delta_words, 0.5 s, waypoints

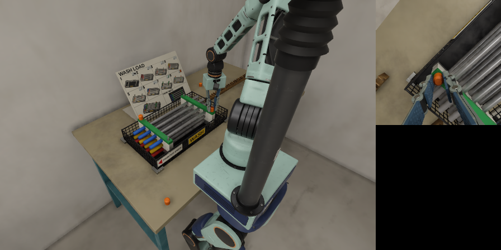R 119 624 865, 0 100 0, -97 0 -26, 23. Base. Camera 752, -1 65 76, 100 1 0

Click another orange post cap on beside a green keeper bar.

R up 8 tipaway 0 open 13
